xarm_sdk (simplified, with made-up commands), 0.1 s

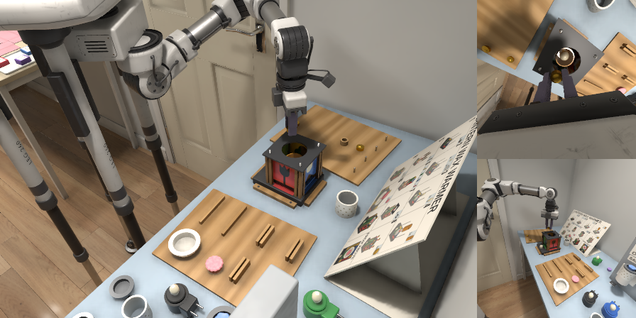R 636 -108 184, 0 0 -100, 25 -97 1, 22. Base. Camera 648 -860 754, -15 73 -66, 99 13 -8
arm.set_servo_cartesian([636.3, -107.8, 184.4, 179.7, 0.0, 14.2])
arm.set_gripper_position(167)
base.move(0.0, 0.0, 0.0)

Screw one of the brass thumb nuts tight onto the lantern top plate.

arm.set_servo_cartesian([608.7, -127.4, 194.9, 179.9, 0.2, 33.2])
arm.set_gripper_position(0)
base.move(0.1, 0.1, 0.0)
